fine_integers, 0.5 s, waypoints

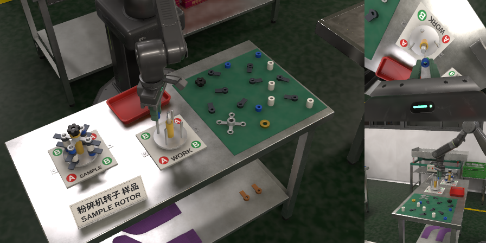R 600 -254 832, 0 1 -100, 69 -72 -1, 20. Base. Camera 1450 -664 1802, -59 35 -73, 54 84 -3
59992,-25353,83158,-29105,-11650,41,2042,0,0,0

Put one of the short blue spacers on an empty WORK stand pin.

59978,-25342,78672,-29106,-11651,31,1444,0,1,0
